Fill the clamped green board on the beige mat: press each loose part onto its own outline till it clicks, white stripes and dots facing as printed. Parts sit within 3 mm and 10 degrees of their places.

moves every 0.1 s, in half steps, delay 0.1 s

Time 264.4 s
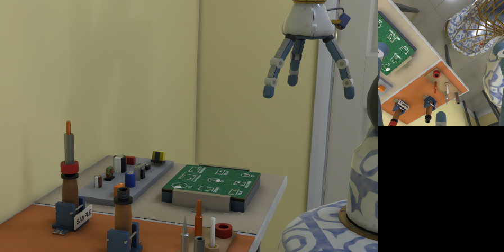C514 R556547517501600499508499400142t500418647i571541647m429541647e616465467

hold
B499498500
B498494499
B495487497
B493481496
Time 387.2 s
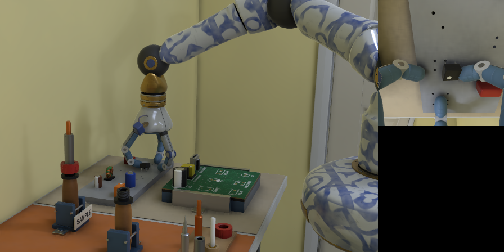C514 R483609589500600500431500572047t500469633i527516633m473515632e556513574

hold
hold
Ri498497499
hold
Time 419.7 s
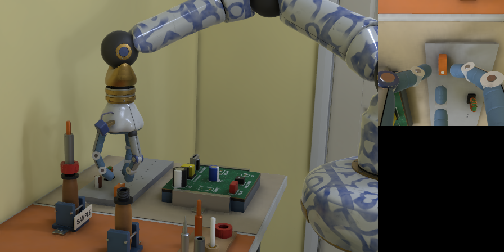C514 R471598543501600499431501572030t500477647i520511647m480512647e544507562

R500504500
hold
hold
R500512502t500503500i497498500m502499500
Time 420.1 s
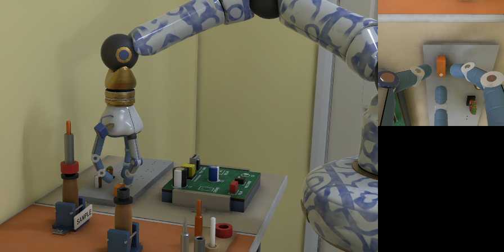C514 R471599543501600499431501572030t500477647i520511647m480512647e544507562

R500522502t500505500i495497500m504498500
R500524502t500505500i495497500
R502520500t500505500i495497500m504497500
R502512500502500500500t500505500i495497500m504497500
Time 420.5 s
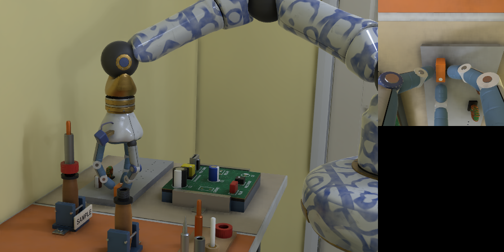C514 R471603544501600500431501572021t500482647i516509647m483510647e543509563

Rt500505500i495497500m504497500
Rt500503500m505498500
R500498502t500500499i499499499m505498500
R500490500t500504498i495497497m503498498
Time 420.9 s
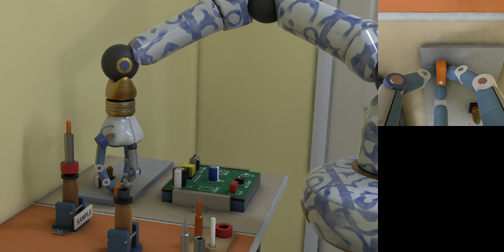C514 R471604544501600500431500572014t500485647i513508648m487507647e543509563

R502480502t500508496i489494494m507496495
R512466508t500512495i485491492m511494493
R529456515498500500500t500509496i489492494m508495495
R553450528
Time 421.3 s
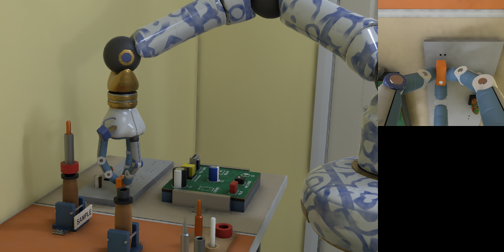C514 R473598545501600500431500572011t500486646i511508647m488507646e547505564

R576452543498500500500m509495495
R596462554496500500500t500510496i488491493m510494495
R610476562t500511495i487490492m511494494
R619490568498500500500i486489491m512493493
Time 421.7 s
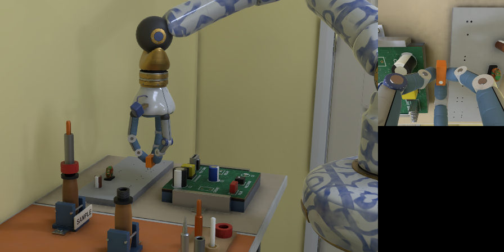C514 R492590556499600499431501572011t500486647i511508647m488506646e566495571

R619500568496500500500
R612512564
R602520558
R582528545498500498500t500510495i488490493m509495495
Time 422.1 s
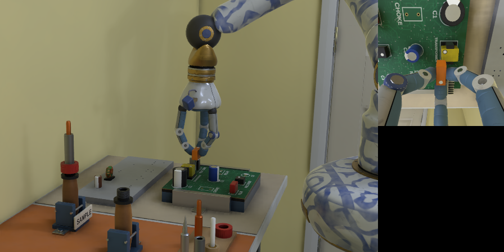C514 R515592569499600497431501572010t500486647i511507647m489506646e588491575

R559530534t500509496i490491494m508496496
R535526519t500508496m507496496e524516511
R514520507i490491494
hold
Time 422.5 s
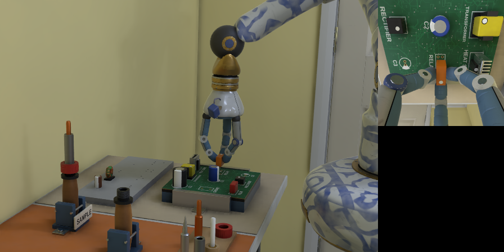C514 R524597574499600496431502572011t500486647i511507647m489506646e595493577

hold
hold
R498504498498500500500
R498506496496498502500
R498508496
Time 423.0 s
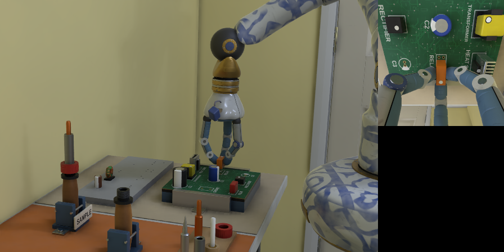C514 R524598574499600495431503572011t500486647i512507647m489506646e594494577

R500508498500498502500
R500508500
R500508500
R500506500
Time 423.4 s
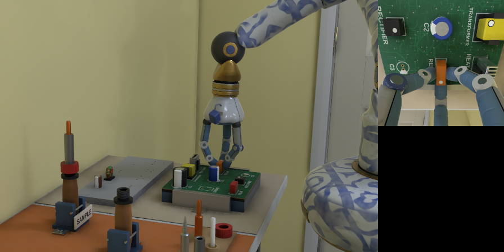C514 R523600574498600494430503571011t500486647i512507647m489506646e594495578

hold
Rt500510495i489489493m508495496
Rt500511495i488488492m509494495
Rt500509496i490491494m508495496
Rt500503499i497497498m503499499
R500500500t500499500i500501500m499500500
Rt500499500i501501500m499501500
Rt500498500i501501500m498501500
R500498500t500498500i502501500m498501500
R500496500t500494499i507503499m495503500
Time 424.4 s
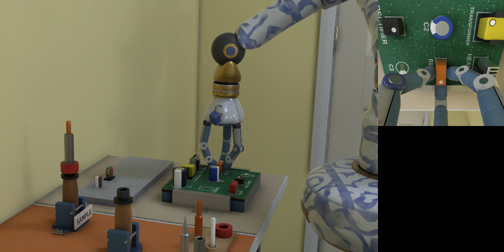C514 R523600574498600494430503571015t500484647i513509647m487507646e594495578

R500488500i506502499
R498480498t500497500i504502500m496502501
R494470498
R486466499
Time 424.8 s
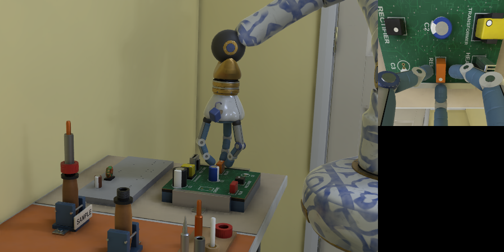C514 R523597573498600494430502571026t500479646i519511647m483510646e595493577

R466468497m499501500
R442476496i500499500
R416488493502502498500
R400496492504502498500
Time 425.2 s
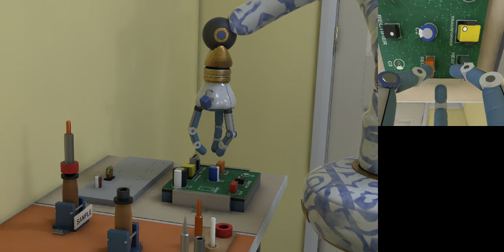C514 R514591573498600495430503571027t500479647i519511647m481511646e586494576

R386500490
R378500491504500500500
R378502491504502500500
R380502490504502500500
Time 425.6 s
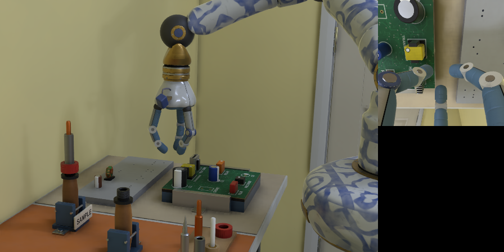C514 R490591571500600497430502572027t500479647i519510647m481511646e564502574

R388506492504500500500
R400512492504500500500
R422520495
R442524496504502502500
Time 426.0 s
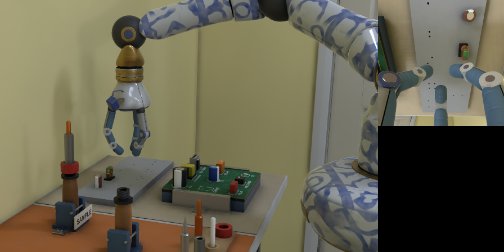C514 R468593569502600498431502572027t500479647i519510647m481511646e545513566

R466522499
R486518501
R498510502
hold
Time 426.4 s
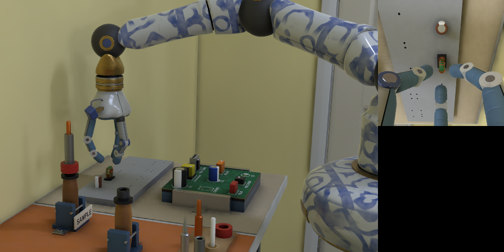C514 R462597568501600499431501573027t500479647i519510647m481511646e540517563

hold
hold
R500514502500498500500t500505500i495497500m504498500
R498530502
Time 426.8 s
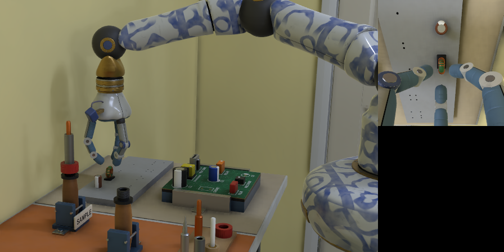C514 R462598568501600500431501572025t500480647i518510647m482510646e540517564

R498532502t500505500i494497499m504498500
R500524500t500505500i494497499m504498500
R502514500t500505500i495497500m504498500
Rt500505500i496498500m504497500
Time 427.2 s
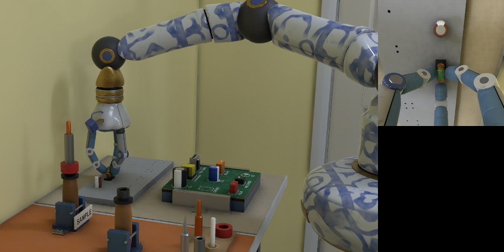C514 R462603569501600499431501572013t500486647i512507647m486508647e540520564

Rt500500499i501500500m504497500
R500498500t500502499i498499499m501499500
R500490500t500506497i492495496m505497497
R502478500500502500500t500510496i487492493m509495494
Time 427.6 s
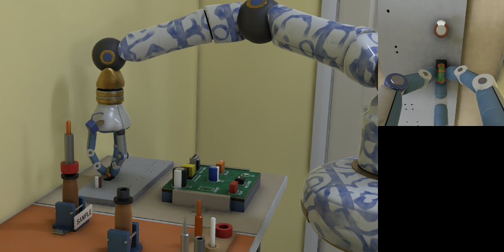C514 R462603569501600500431501572010t500487647i511507647m489506647e540520564

R514462493500510500500
R528450487498524502500i489493494
R553438474496544502500i489492494
R579436463494564502500t500509496i489492493m509496495
